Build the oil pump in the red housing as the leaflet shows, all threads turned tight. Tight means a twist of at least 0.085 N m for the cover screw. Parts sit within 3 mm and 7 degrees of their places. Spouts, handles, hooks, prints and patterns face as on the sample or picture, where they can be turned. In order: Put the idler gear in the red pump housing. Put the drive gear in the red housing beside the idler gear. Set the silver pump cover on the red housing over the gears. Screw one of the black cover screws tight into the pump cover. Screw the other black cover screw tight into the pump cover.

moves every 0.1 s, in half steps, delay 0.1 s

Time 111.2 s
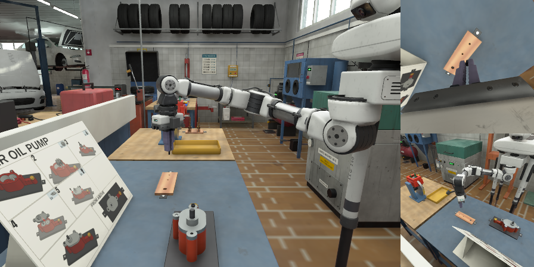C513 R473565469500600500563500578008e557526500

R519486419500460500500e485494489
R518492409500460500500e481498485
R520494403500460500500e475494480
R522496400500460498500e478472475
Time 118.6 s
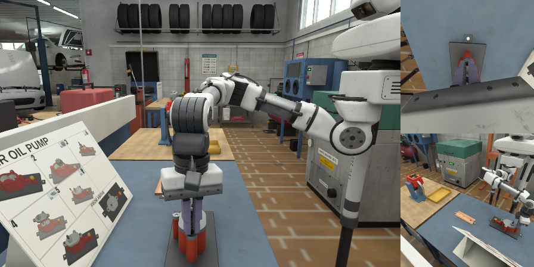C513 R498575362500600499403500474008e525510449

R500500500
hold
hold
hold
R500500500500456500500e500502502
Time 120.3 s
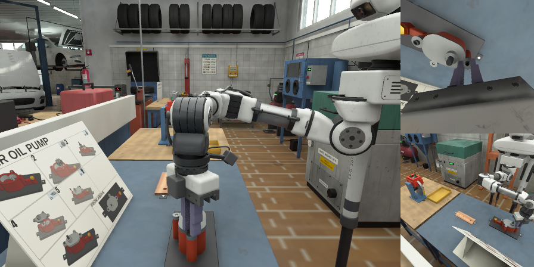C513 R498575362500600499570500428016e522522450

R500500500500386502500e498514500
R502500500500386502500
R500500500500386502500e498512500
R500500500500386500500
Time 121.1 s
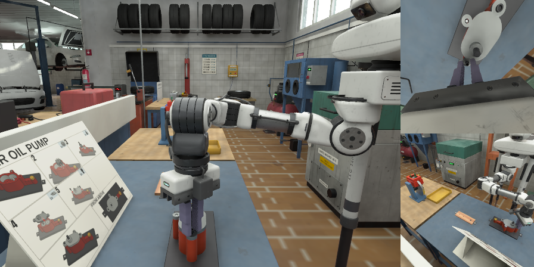C513 R498575362500600499569501572016e521529450

R500500500500386502500e498510496
R500500500500386500500
R500498500500386500500e500502500
R500500500500386500500
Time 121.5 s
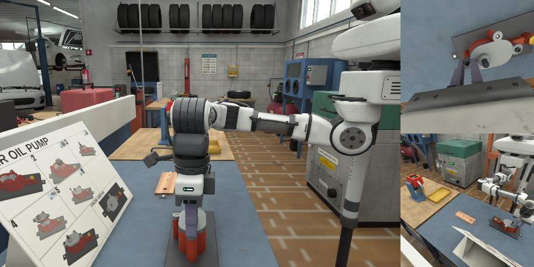C513 R498575362500600499496501600016e521532449

R500500500500392502500
R500500500500430502500
R500500500500472500500
hold
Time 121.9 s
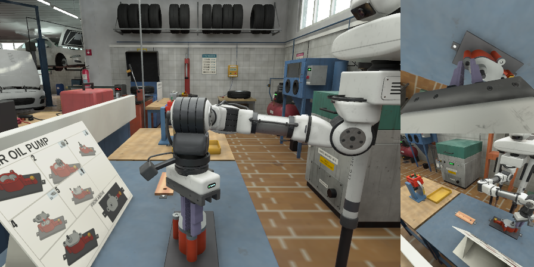C513 R498575362499600499433500574016e521534449

R500500500500500500491
hold
hold
hold
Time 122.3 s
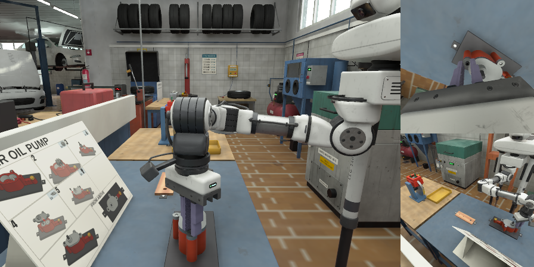C513 R498575362500600499431500572016e520534449

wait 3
R500502500500500500497
hold
hold
R500502500500544500500e502488504
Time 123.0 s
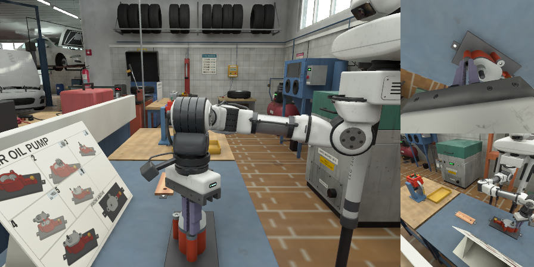C513 R498575362499600499431500572008e521534449

R500502500500590498500
R500502500500614498500
R500502500500614500500e500492500
R500502500500614500500e502484504
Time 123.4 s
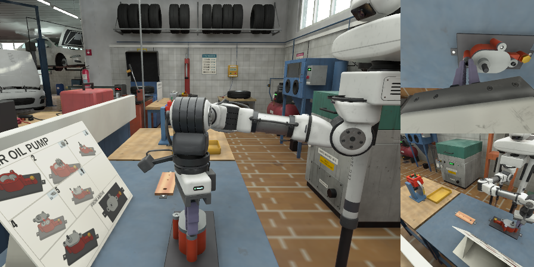C513 R498575362500600499484501599008e521532449

R500502500500614500500
R500502500500614498500e502490502
R500502500500614498500
R500502500500614500500e502486502
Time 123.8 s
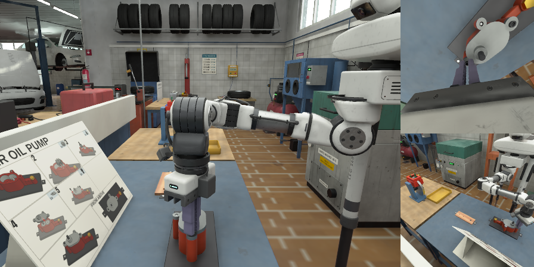C513 R498575362500600499560501580008e521529449

R500502500500614500500
R500502500500614500500e502486500
R500502500500614498500e504482504
R500502500500614498500
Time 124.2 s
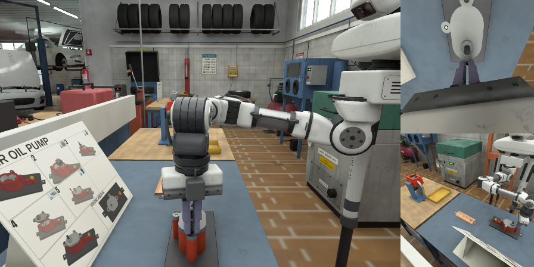C513 R498575362499600499599501512008e521527450

R500502500500614498500
R500502500500614500500e504484504
R500502500500614500500
R500502500500614498500e504478500
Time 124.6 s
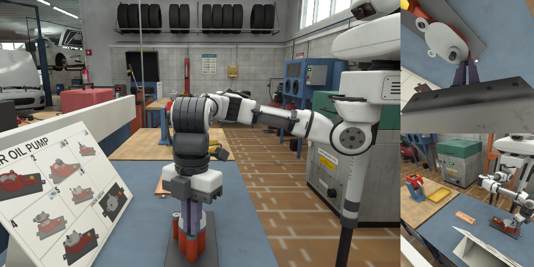C513 R498575362499600499578500437008e522524450

R500502500500614498500
R500502500500614500500e506476502
R500502500500614500500
R500502500500614498500e506478500
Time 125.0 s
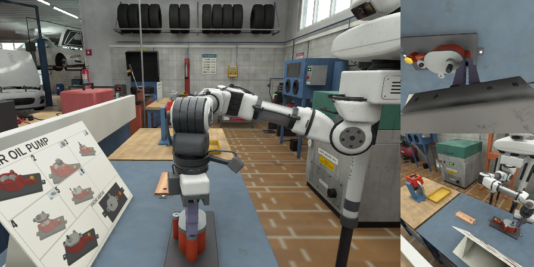C513 R498575362499600499508499400008e523519450

R500502500500614498500
R500502500500614500500e506478500
R500502500500614500500e508474498
R500502500500614500500
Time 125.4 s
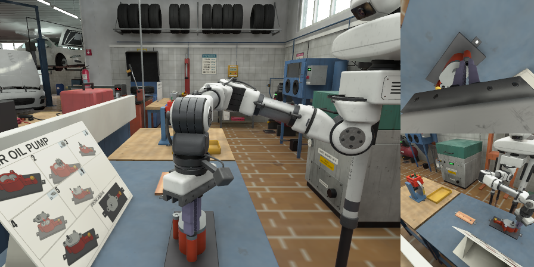C513 R498575362499600499434499425008e524515449

R500500500500608500508e508474498
R500500500500570500500
R500500500500528500500
hold
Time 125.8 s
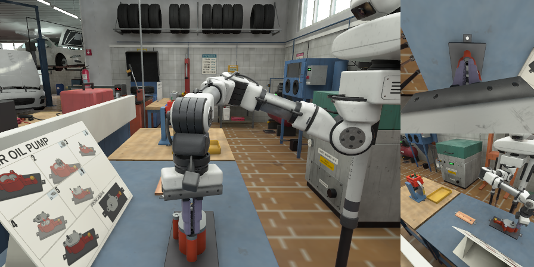C513 R498575362499600499403499476008e525510449

hold
R500500500
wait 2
R500500500500456500500
R500500500500410500500e494520502
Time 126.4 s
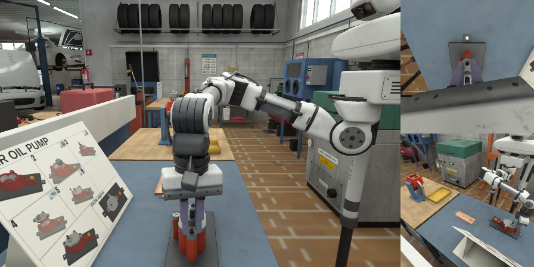C513 R498576362499600499403499476016e526510449

R500500500500388500500
R500500500500386500500e494522502
R500500500500386500500
R500500500500386500500e494524502
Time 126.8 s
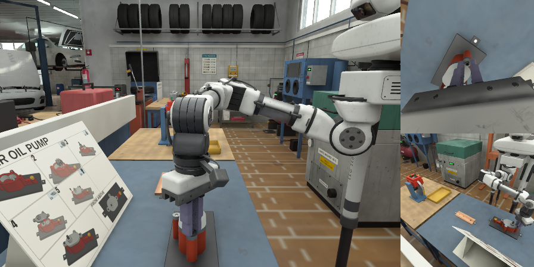C513 R498575362500600499441499420016e524515450

R500502500500386500500
R500500500500386502500e494522500
R500500500500386502500
R500500500500386500500e496516500
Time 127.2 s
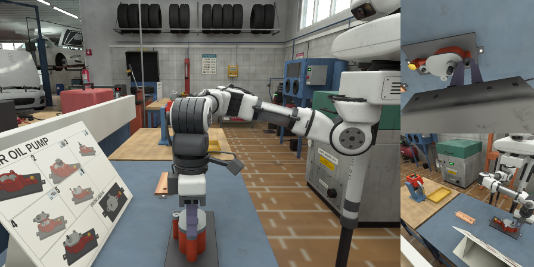C513 R498576362500600499517499401016e523520450

R500502500500386500500
R500500500500386502500e498512500
R500500500500386502500
R500500500502386500500
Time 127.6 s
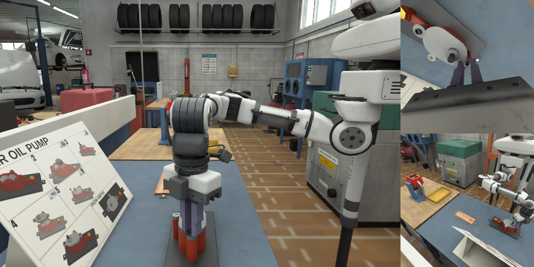C513 R498576362500600499583500444016e522524450

R500500498502386500500e496516494
R500500498500386500500
R500500500500386500500e498512500
R500502502500386500500
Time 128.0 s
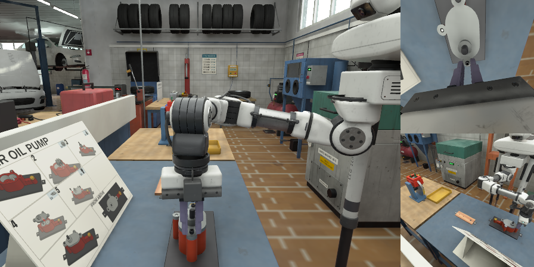C513 R498575362500600499598500521016e521527449

R500500500500386502500e500508504
R500500500500386502500
R500500500500386500500e500506502
R500500500500386500500
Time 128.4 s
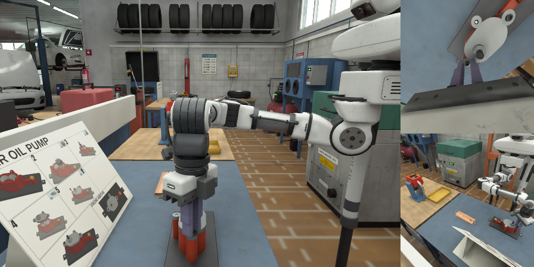C513 R498576362499600499553501585016e521530449

R500500500500386500500
R500500500500386500500e498510496
R500500500500386500500
R500500500500394502500e500504502
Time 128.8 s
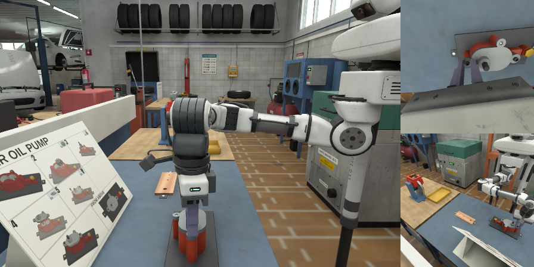C513 R498576362500600499475501597016e521532449

R500500500500430500500
R500500500500472500500
hold
R500500500500500500491
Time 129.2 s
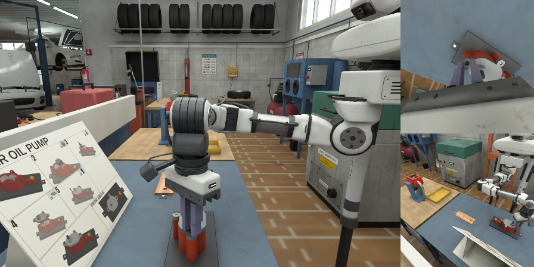C513 R498575362500600500431500572016e521533449

hold
hold
hold
hold
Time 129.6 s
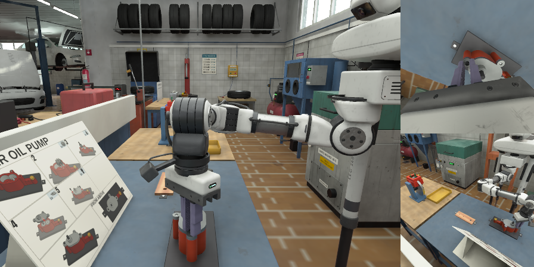C513 R498575362500600500431500572008e521533449

hold
R500502500500500500497
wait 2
R500502500500544500500
R500502500500590500500e502492504
R500502500500612500500
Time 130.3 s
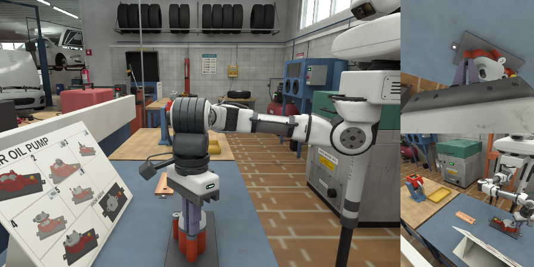C513 R498575362500600499446500584008e521533449

R500502500500614500500e502488504
R500502500500614500500
R500502500500614500500e502488504
R500502500500614500500
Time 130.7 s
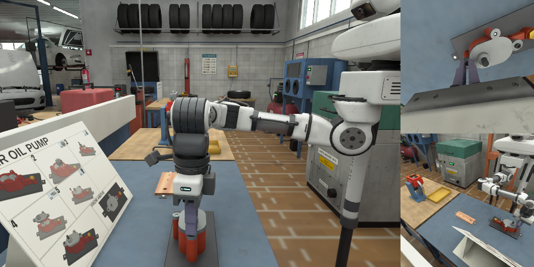C513 R498575362500600500523501597008e521531449

R500502500500614500500e502488504
R500502500500614500500
R500502500500614498500e502486502
R500502500498614498500
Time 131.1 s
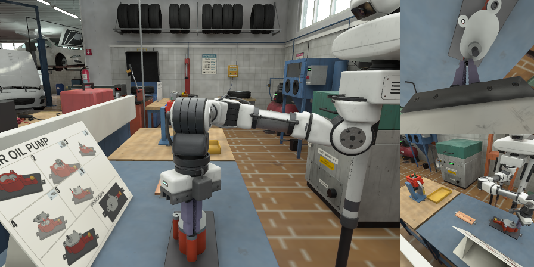C513 R498575362499600500586501551008e521529449

R500502500500614500500e504484506
R500502500500614500500
R500502500500614500500e504480502
R500502500500616498500
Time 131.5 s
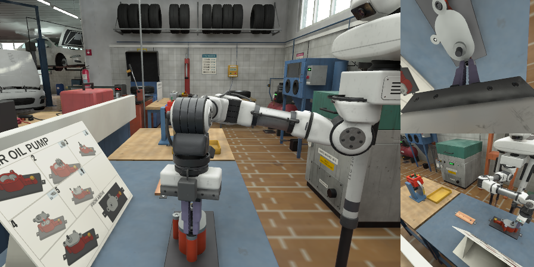C513 R498576362499600499596500473008e522526450

R500502500500616498500
R500502500500614500500e504482502
R500502500500614500500
R500502500500614500500e504480500
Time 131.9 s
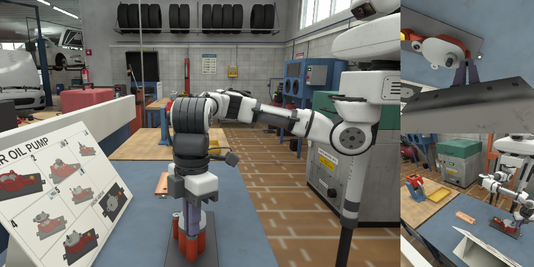C513 R498576362499600499547500412008e522522450

R500502500500614498500e506476502
R500502500500614498500
R500502500500614500500
R500502500500614500500e506478500
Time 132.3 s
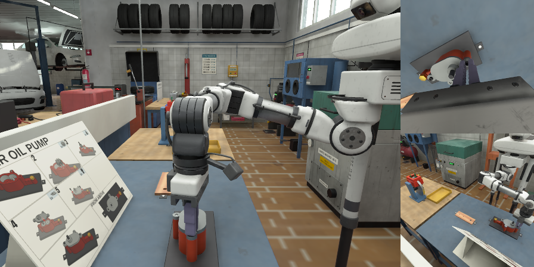C513 R498576362500600499468499405008e523518450

R500502500500614500500
R500502500500614500500e508472498
R500502500500606500508
R500502500500570500500
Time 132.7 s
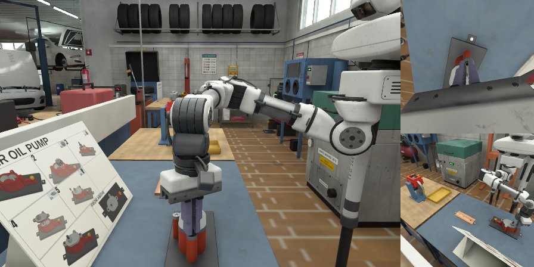C513 R498576362499600499410499457008e525513449

hold
hold
R500500500
R500498500
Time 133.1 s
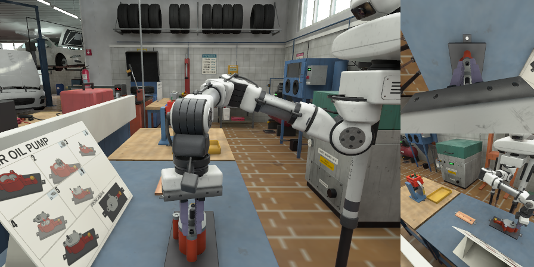C513 R498576362500600499403499477016e525511449

hold
hold
R500500500500456500500e498508502
R500500500500410500500e496516502
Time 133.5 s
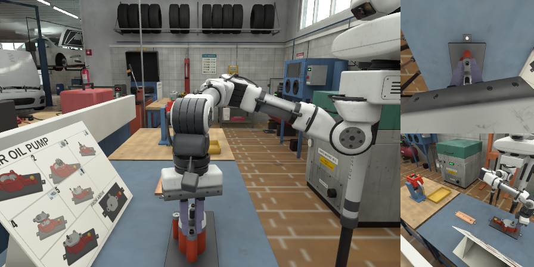C513 R498576362499600499403499475016e525511449

R500500500500388500500
R500500500500386500500e492526502
R500500500500386500500
R500500500500386500500e494522502
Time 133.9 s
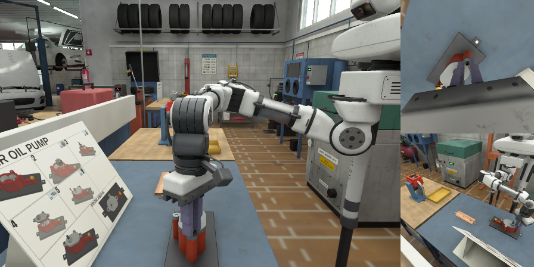C513 R498576362500600499449499414016e524516450

R500502500500386500500
R500500500500386502500e496518500
R500500500500386502500
R500500500500386500500e496516498
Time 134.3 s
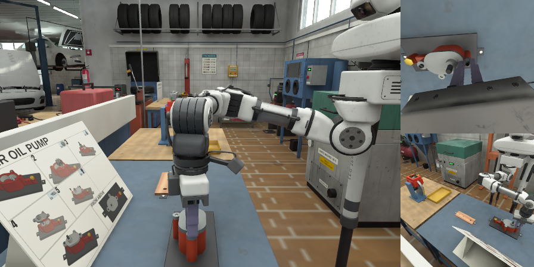C513 R498576362499600499527499404016e523520450

R500502500500386500500
R500500498500386500500e496518496
R500500500500386502500
R500500500500386502500e498512498
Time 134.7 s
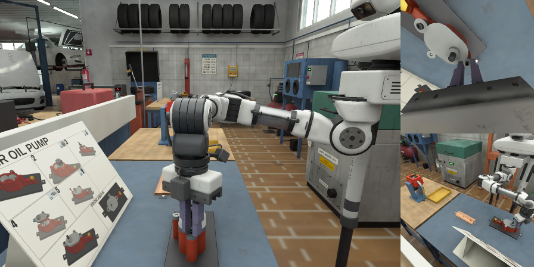C513 R498576362500600499588500452016e522525450

R500500500500386500500
R500500500500386500500e498510498
R500500500500386502500
R500500500500386502500e498510498
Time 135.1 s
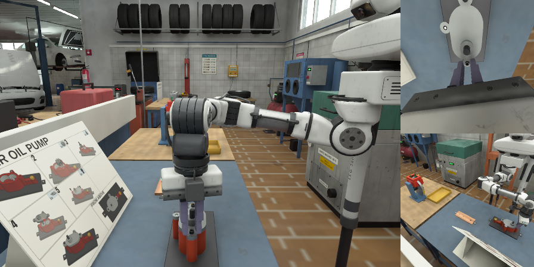C513 R498576362500600499595500530016e521528450

R500500500500386500500
R500500500500386500500e498510496
R500500500500386502500
R500500500500386502500e498510496
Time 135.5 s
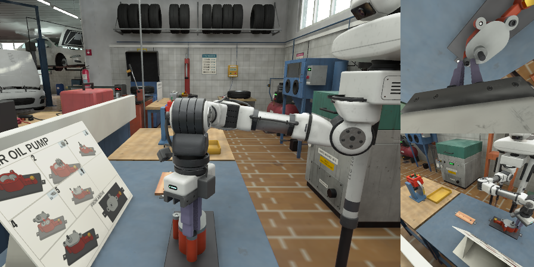C513 R498576362500600499544501590016e521530450

R500500500500386500500
R500500500500386500500e500504500
R500502500500386502500
R500500500500394502500
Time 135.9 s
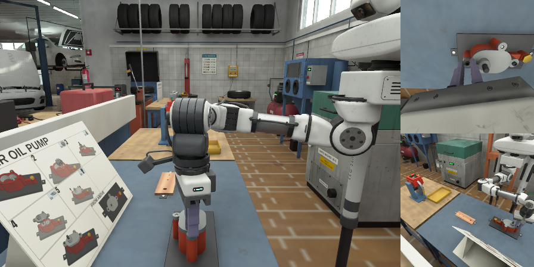C513 R498576362500600499466501594016e521532449

R500500500500430500500
hold
hold
R500498500500500500491
